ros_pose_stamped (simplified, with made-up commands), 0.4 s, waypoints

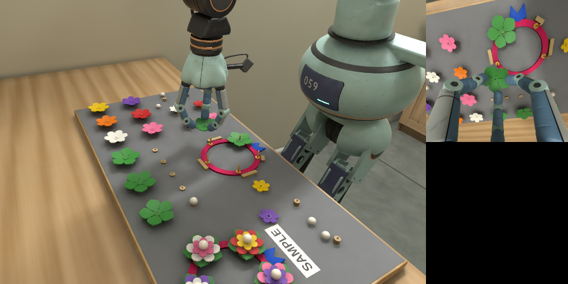R 457 43 88, 0 0 -100, 63 78 0, 33, tips 0 -27 147, 20 14 146, -18 13 146. Base. Camera 752 558 437, -44 -70 -56, -86 50 5
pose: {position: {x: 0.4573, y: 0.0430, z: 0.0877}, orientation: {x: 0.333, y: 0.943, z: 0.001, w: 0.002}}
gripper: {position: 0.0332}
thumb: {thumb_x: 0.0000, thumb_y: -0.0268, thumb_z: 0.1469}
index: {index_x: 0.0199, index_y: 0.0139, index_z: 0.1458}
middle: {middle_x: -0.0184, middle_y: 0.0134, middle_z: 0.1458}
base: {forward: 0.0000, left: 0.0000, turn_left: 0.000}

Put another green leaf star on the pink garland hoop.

pose: {position: {x: 0.4444, y: 0.0488, z: 0.0673}, orientation: {x: 0.326, y: 0.945, z: -0.001, w: 0.001}}
gripper: {position: 0.0191}
thumb: {thumb_x: 0.0000, thumb_y: -0.0193, thumb_z: 0.1440}
index: {index_x: 0.0142, index_y: 0.0080, index_z: 0.1429}
middle: {middle_x: -0.0140, middle_y: 0.0085, middle_z: 0.1430}
base: {forward: -0.0006, left: 0.0002, turn_left: 0.000}
